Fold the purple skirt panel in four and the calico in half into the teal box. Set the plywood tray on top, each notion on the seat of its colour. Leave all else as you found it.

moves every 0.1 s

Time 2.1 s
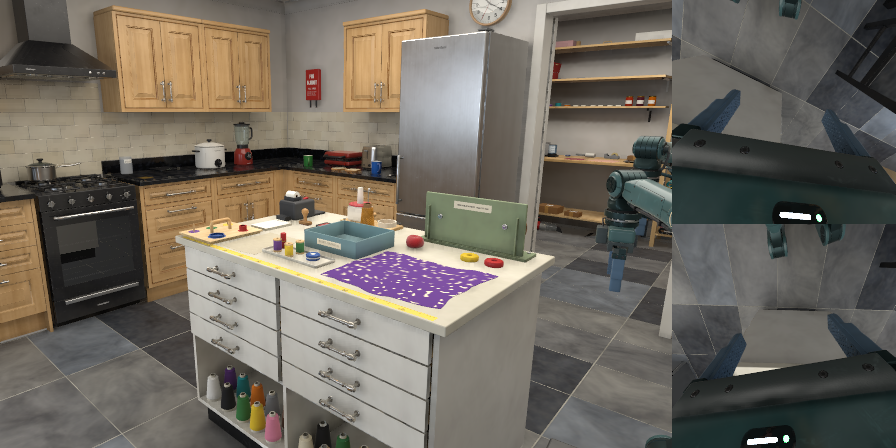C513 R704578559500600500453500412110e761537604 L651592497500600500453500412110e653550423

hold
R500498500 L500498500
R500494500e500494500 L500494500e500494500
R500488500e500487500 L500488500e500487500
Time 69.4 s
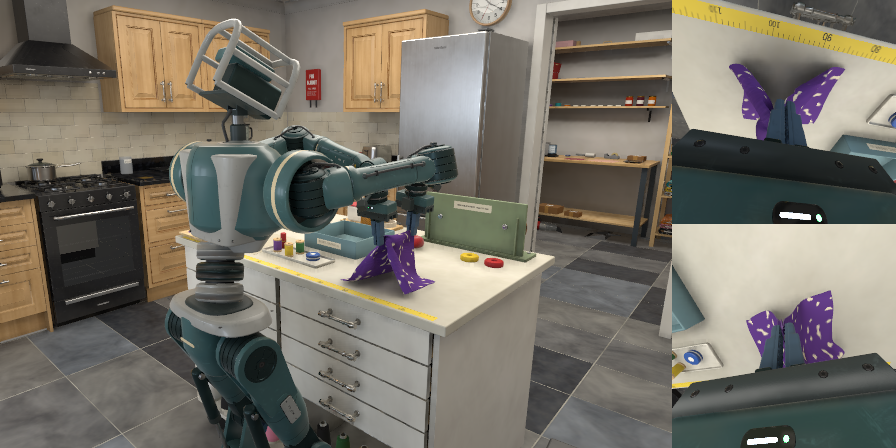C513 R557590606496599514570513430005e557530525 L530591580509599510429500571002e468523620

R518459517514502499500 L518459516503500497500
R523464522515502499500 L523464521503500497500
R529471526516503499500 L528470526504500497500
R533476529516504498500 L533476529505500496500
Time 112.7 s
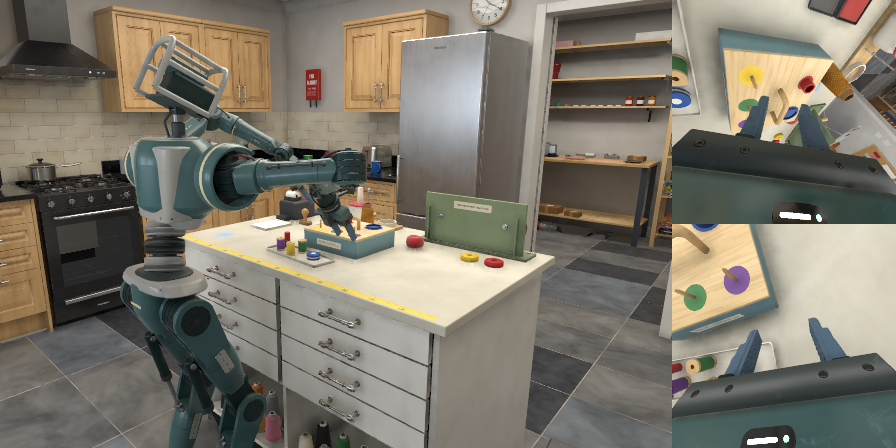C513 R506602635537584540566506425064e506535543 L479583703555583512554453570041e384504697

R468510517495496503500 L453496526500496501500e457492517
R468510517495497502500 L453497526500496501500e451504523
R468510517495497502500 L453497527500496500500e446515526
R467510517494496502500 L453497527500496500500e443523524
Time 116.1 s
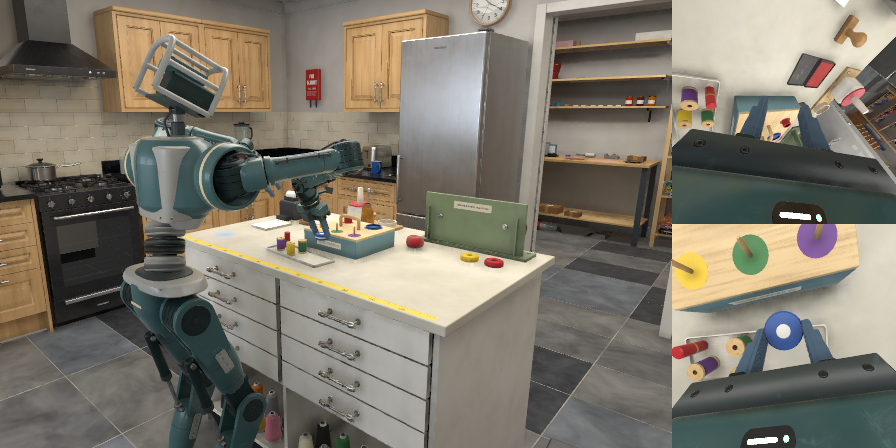C513 R489604656527592529573500432046e506530577 L440580725553583519546454576041e338518713

R537470529e496489507
R538472530500500499500
R539475531
R540477531
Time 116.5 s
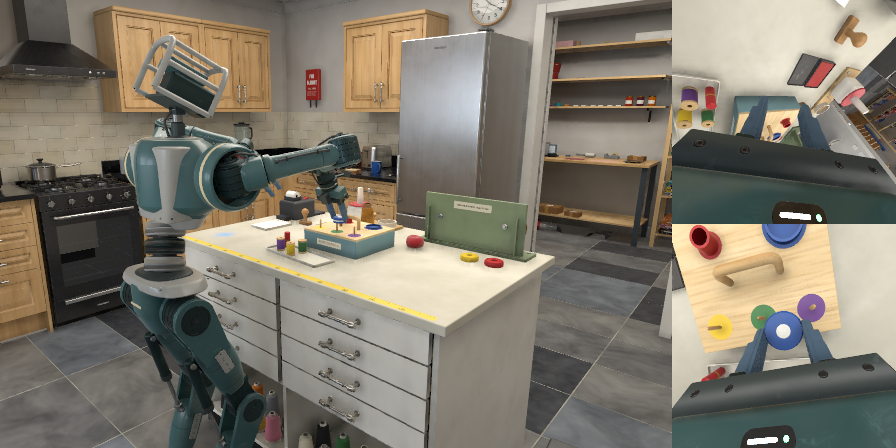C513 R504592669528592529573500432046e504527581 L440580725553583519546454576041e338518713

R540483532
R541488532
R542494533
R542500533
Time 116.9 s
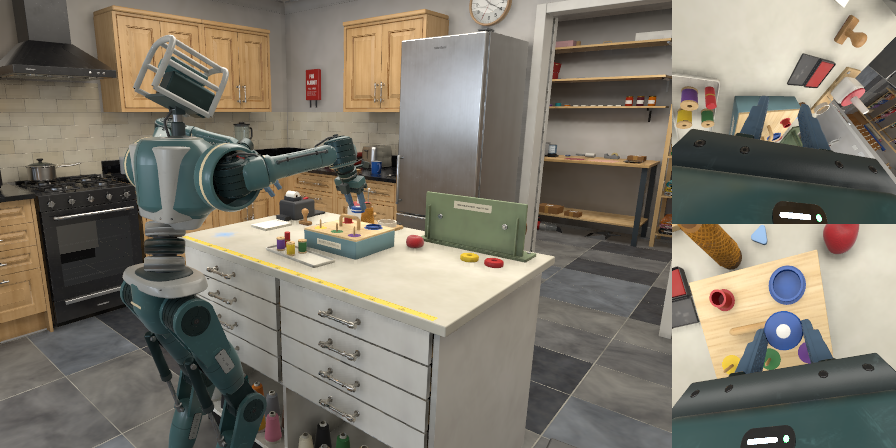C513 R522587682527592529573500432046e501529592 L440580725553583519546454576041e338518713

R537514528
R529526522
R520530515
R512525509
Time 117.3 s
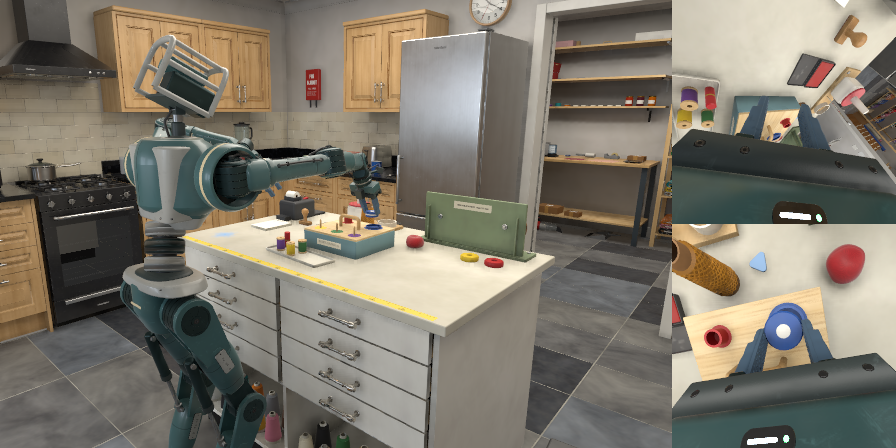C513 R534595692527592530573501432046e494538606 L440580725553583519546454576041e338518713

R505515504
R501505501500500499500
R500501500
hold
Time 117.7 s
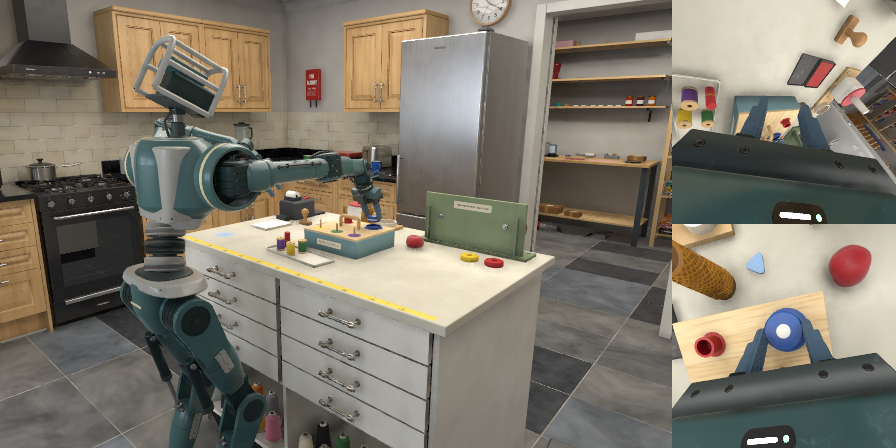C513 R536599693528591530573500432046e493541608 L440580725553583519546454576041e338518713

hold
R499503498
R499506497
R499509497
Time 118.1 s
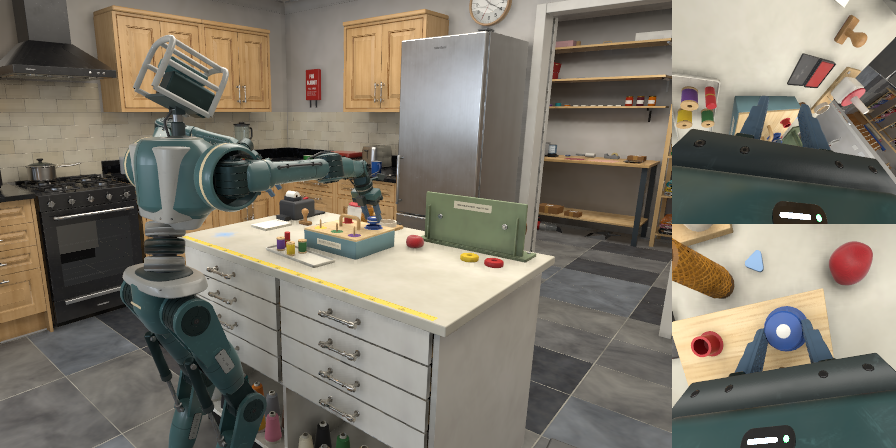C513 R535600693528591530573500432046e493541607 L440580725553583519546454576041e338518713

R500510499
R500512500
R500512500
R500508500
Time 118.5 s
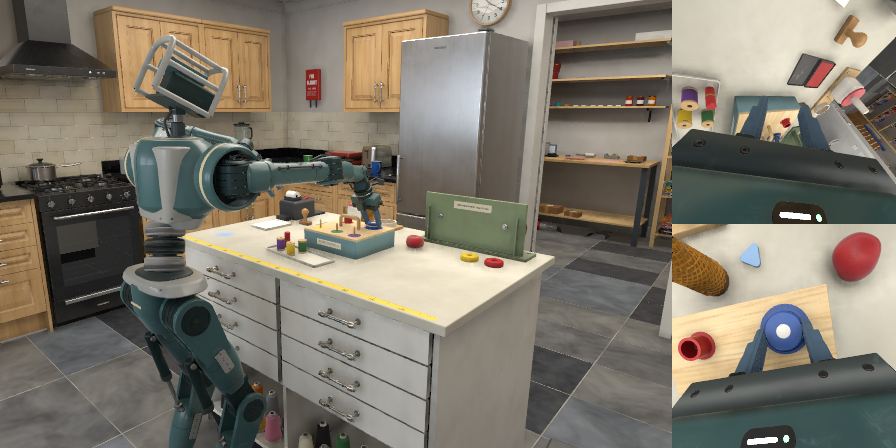C513 R535605693528591530573500432046e493544607 L440580725553583519546454576041e338518713

hold
hold
hold
R500502500500500500518
hold
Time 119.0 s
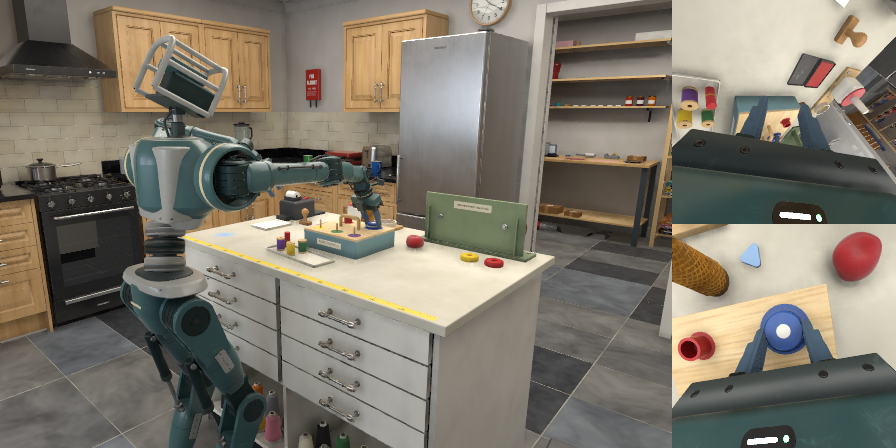C513 R535605693528591530573500432050e493544607 L440580725553583519546454576041e338518713

hold
hold
hold
hold
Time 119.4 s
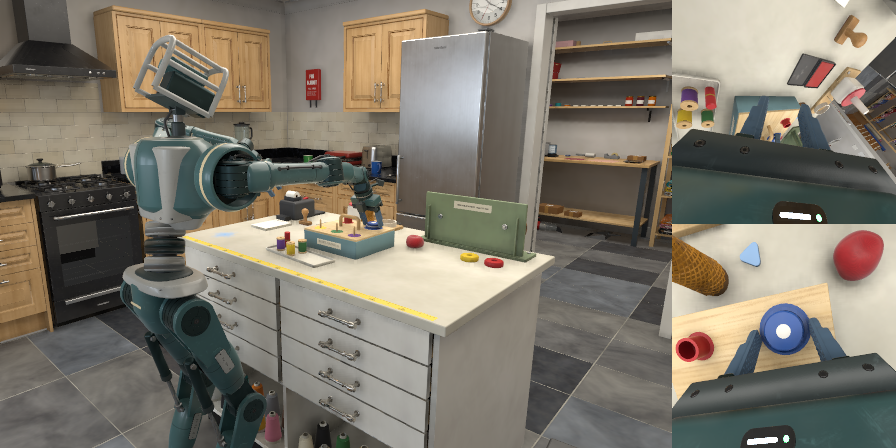C513 R535606693528591530573500432064e493544607 L440580725553583519546454576041e338518713

R500490499500500500482
R498475499
R491464497
R480463493499500501500
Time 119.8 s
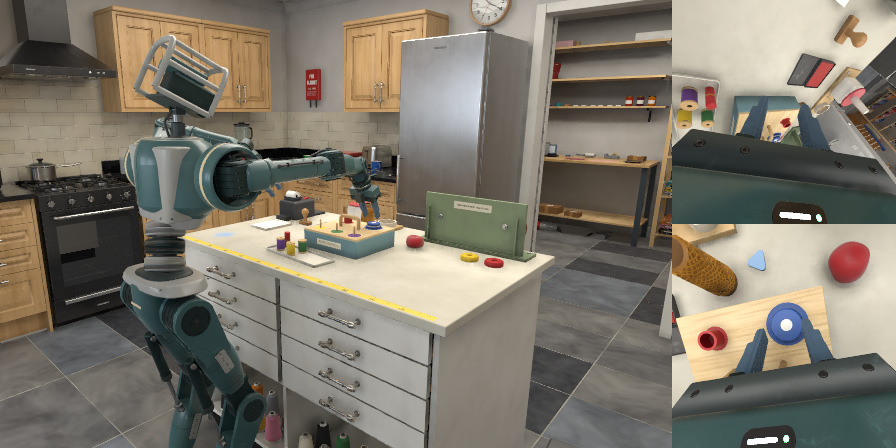C513 R532595692528591530573500432046e495539605 L440580725553583519546454576041e338518713

R469472488
R458485485498500502500e509477480
R451496483498500502500e507480482
R449501482498500502500
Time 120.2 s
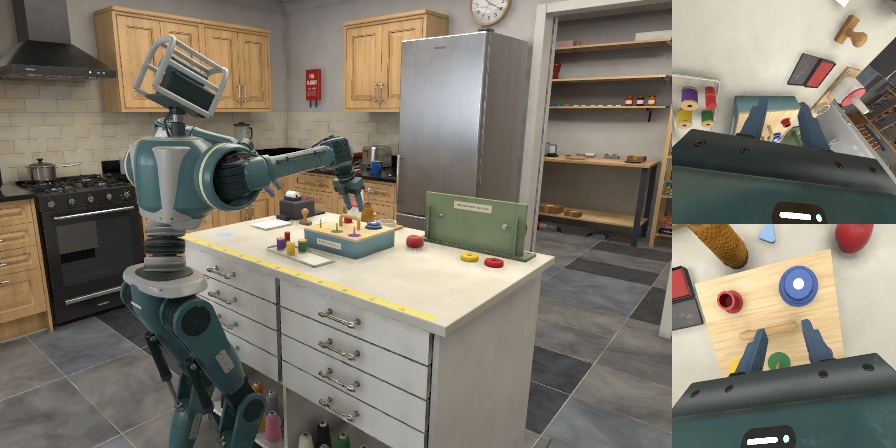C513 R515589685526592528573500432046e499529597 L440580725553583519546454576041e338518713

R449505482498500502500
R450509482498500502500
R451513483498500502500
R452517483498500502500
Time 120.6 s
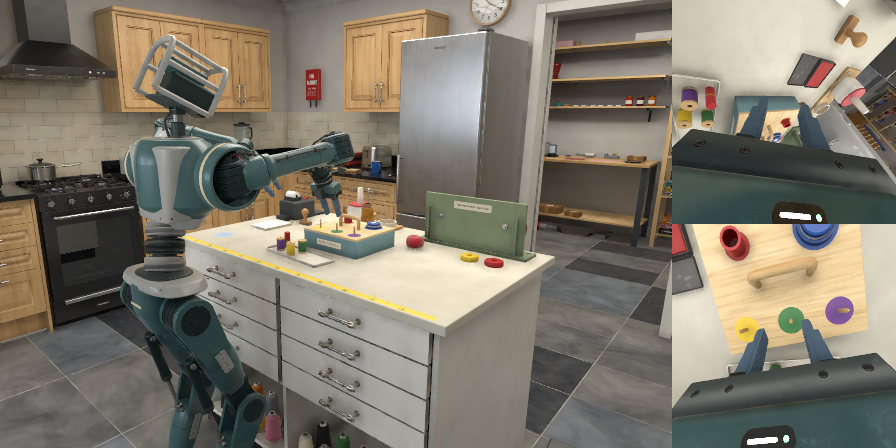C513 R494593678524594525573499432046e500526593 L440580725553583519546454576041e338518713

R453521483498500502500
R454524483498500502500
R456527484499500502500e496505510
R457530485499500502500
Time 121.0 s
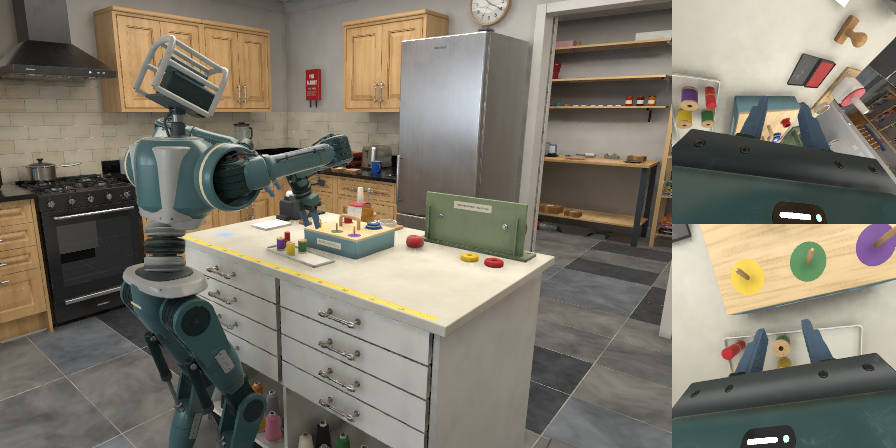C513 R475604671522595524573500432046e499528596 L440580725553583519546454576041e338518713

R466524488499500502500
R483512494
hold
hold
R500500500
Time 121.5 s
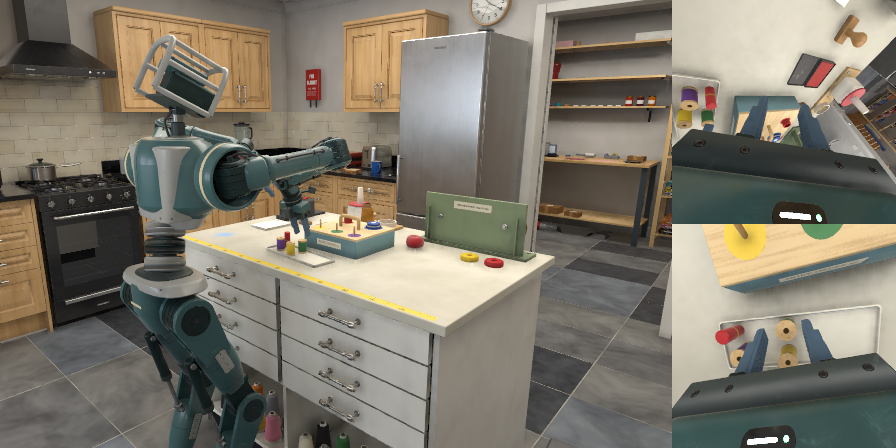C513 R469608668521595523573500432046e498531599 L440580725553583519546454576041e338518713

R500506500
R500516499
R500525499
R500528499
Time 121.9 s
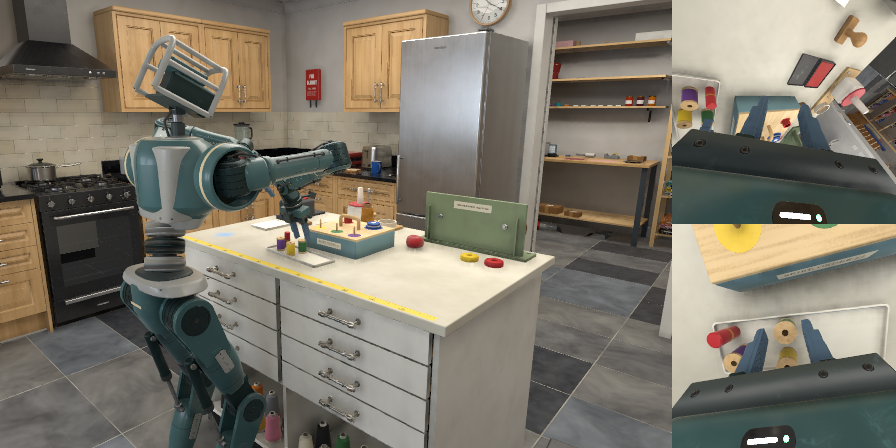C513 R469614668521595523573500431046e498534600 L440580725553583519546454576041e338518713

R500522500
R500512500
R500505500
hold
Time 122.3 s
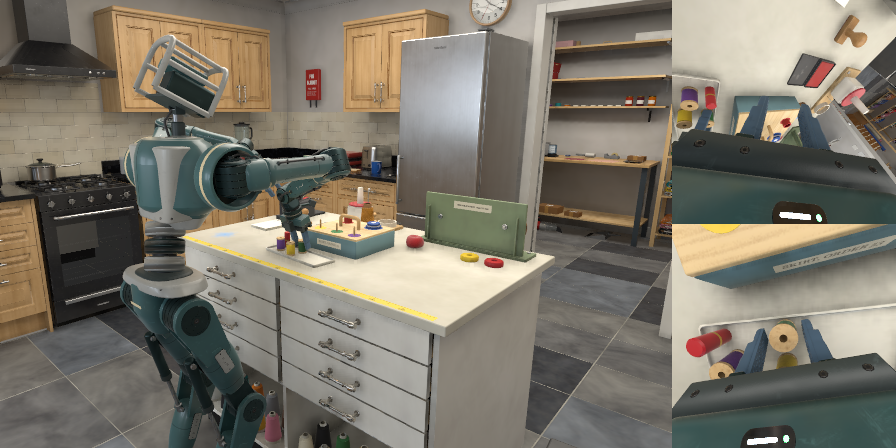C513 R469620668521595523573500432046e497538601 L440580725553583519546454576041e338518713

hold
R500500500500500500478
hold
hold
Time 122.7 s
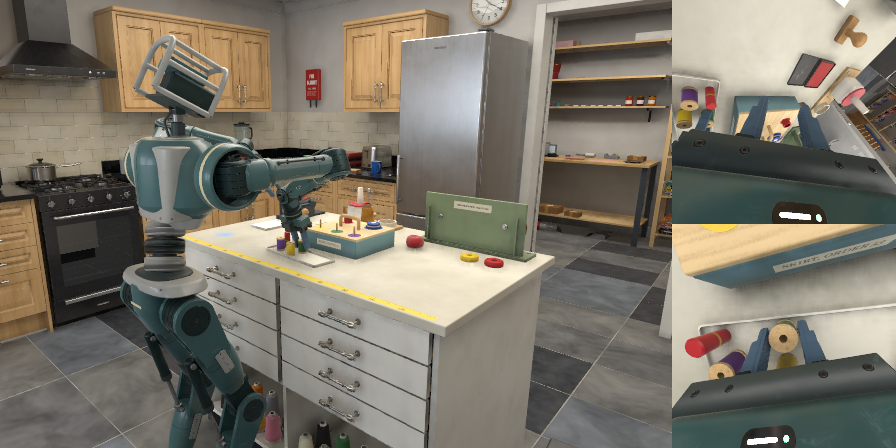C513 R469621668521595523573500432032e497538601 L440580725553583519546454576041e338518713

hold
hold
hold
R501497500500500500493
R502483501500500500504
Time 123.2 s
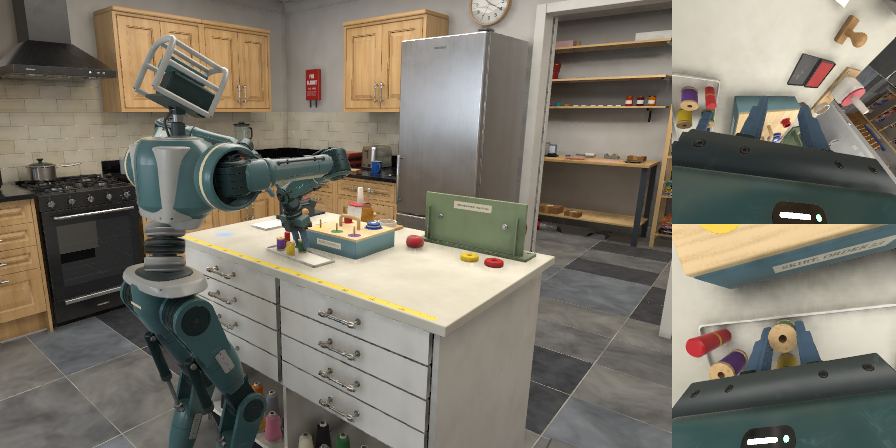C513 R469620668521595523573500432029e497538601 L440580725553583519546454576041e338518713

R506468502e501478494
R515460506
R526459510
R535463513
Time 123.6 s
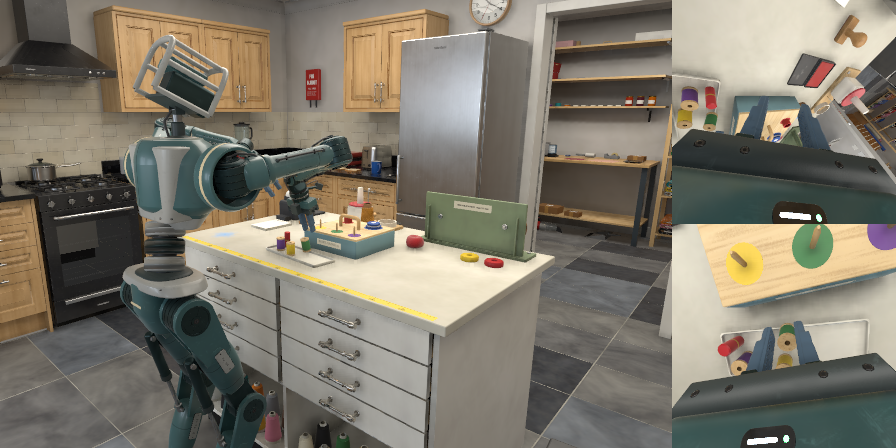C513 R475605670521595523573500432027e498529597 L440580725553583519546454576041e338518713

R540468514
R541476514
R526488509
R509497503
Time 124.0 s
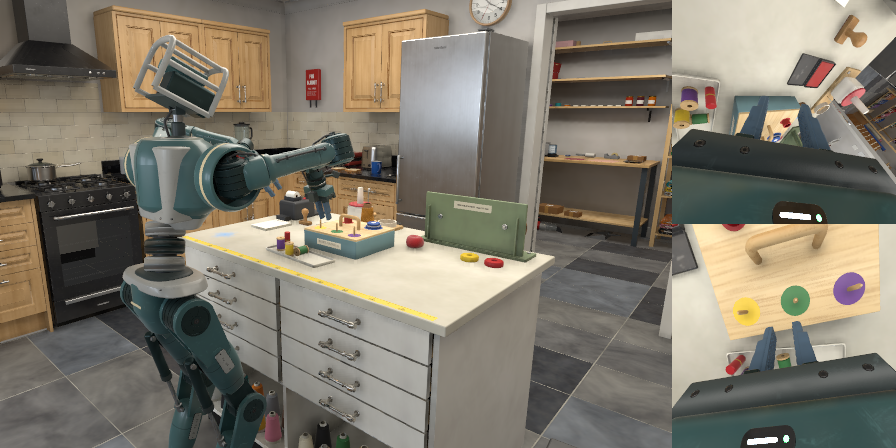C513 R490595675521595523573500432023e500527593 L440580725553583519546454576041e338518713

hold
R499500500500500500523
R495505497496500503500
R489510493492500507500
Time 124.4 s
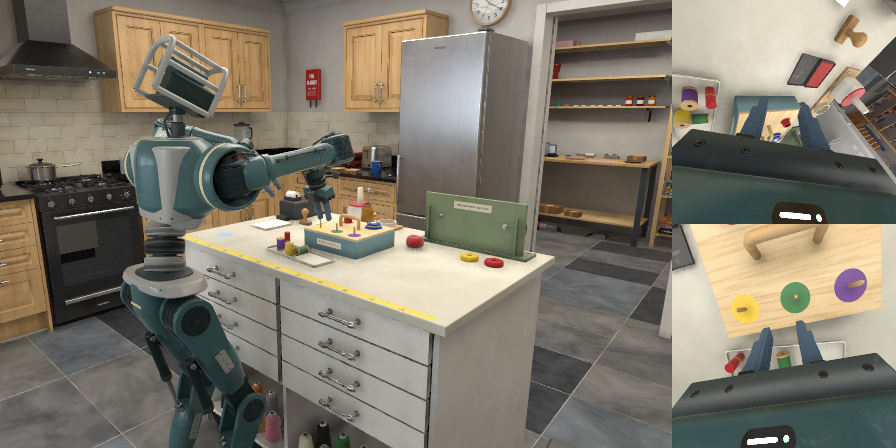C513 R488596675518596519573500432036e499527594 L440580725553583519546454576041e338518713

R481515489489500511500
R476519486486500514500
R474521484483500515500
R473520483483500515500
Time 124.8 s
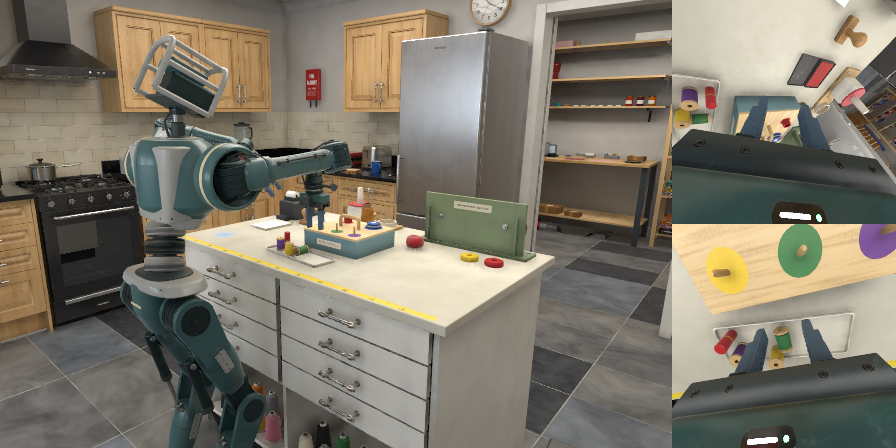C513 R478604669498600498573500432046e498533598 L440580725553583519546454576041e338518713

R473519484483500515500
R474519484484500515500
R479515487487500512500
R485511491490500508500
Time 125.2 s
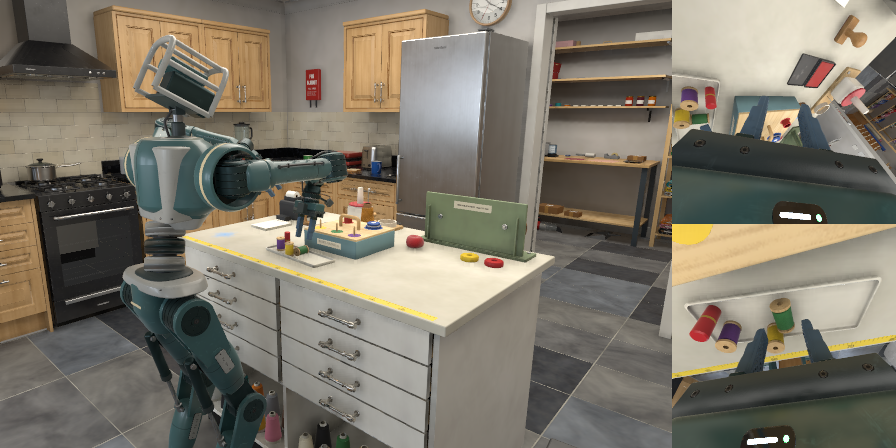C513 R469611663479595478573500432046e496541604 L440580725553583519546454576041e338518713

R492505495494500504500
R497502498498500502500
hold
hold
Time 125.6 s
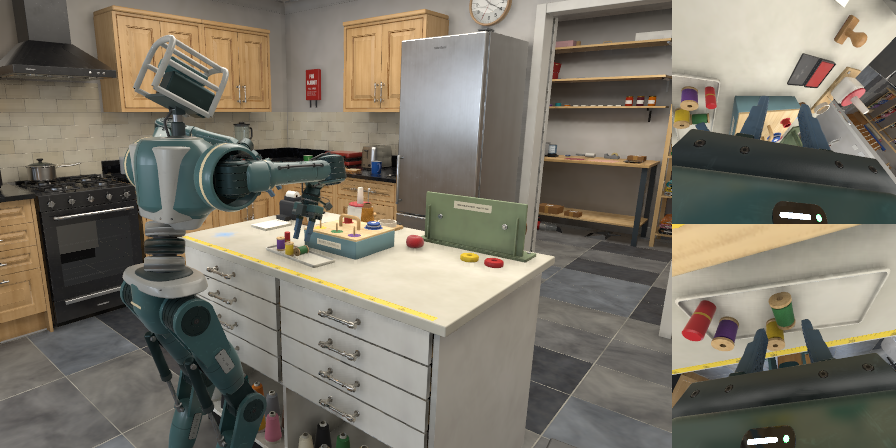C513 R467612662477594475573500432046e495543605 L440580725553583519546454576041e338518713

R501511500500501500500
R501521500
R501527499500502500500
R501525499
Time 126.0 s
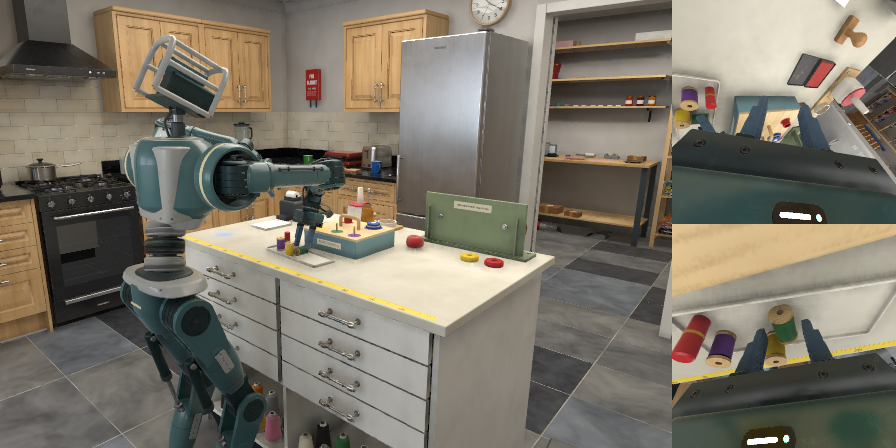C513 R468620662476594475572500430046e494546605 L440580725553583519546454576041e338518713

R501518499
R500508501
R500503501
R500501500
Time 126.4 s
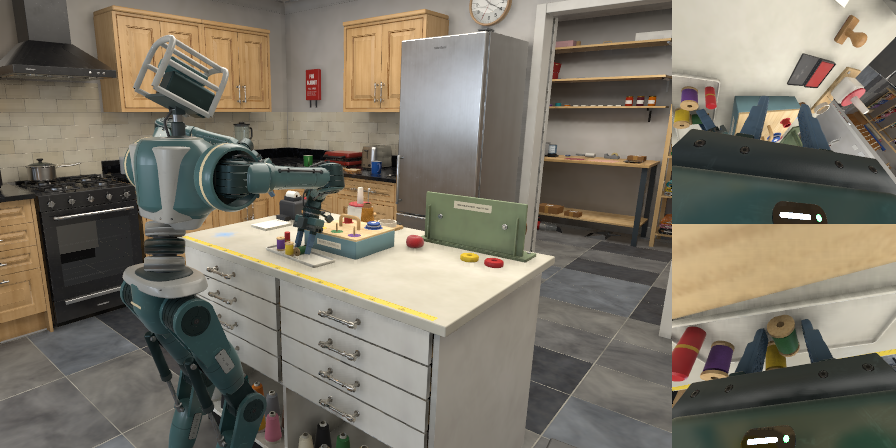C513 R468624662476594475572500430046e494549606 L440580725553583519546454576041e338518713

hold
R500499500500500500477
hold
hold
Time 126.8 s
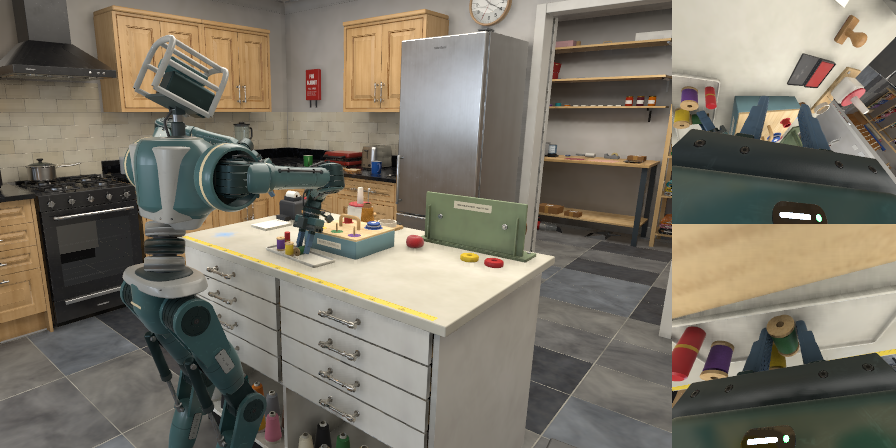C513 R468624662476594475572500430029e494549606 L440580725553583519546454576041e338518713

hold
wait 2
R500498500500500500492
R500487500
R500476500501500499500
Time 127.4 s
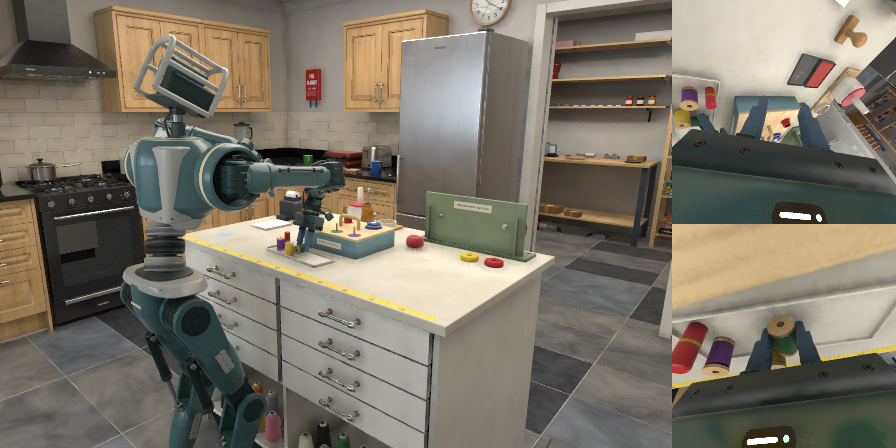C513 R468620662476594476572500430029e494548605 L440580725553583519546454576041e338518713

R502473501504500496500
R505476503507500493500
R507480504510500491500
R508483505512500489500
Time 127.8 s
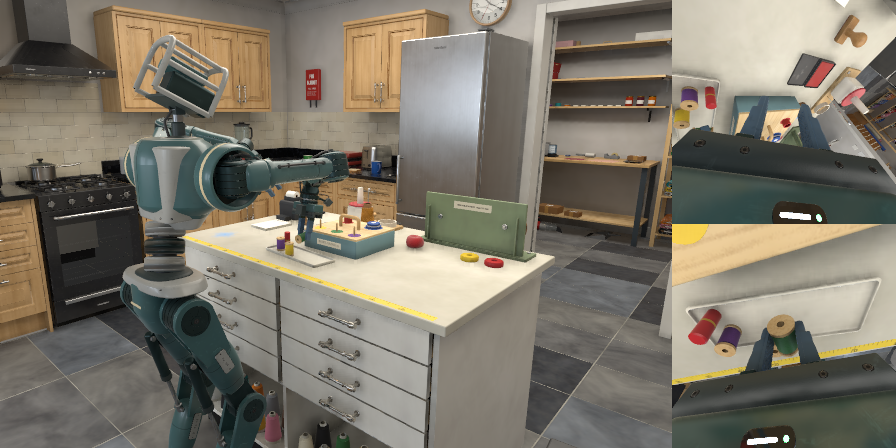C513 R470611663487598487572500430029e497540602 L440580725553583519546454576041e338518713

R509485505514500487500e506477487
R509485506514500486500
R509484506514499487500
R509483506514499487500
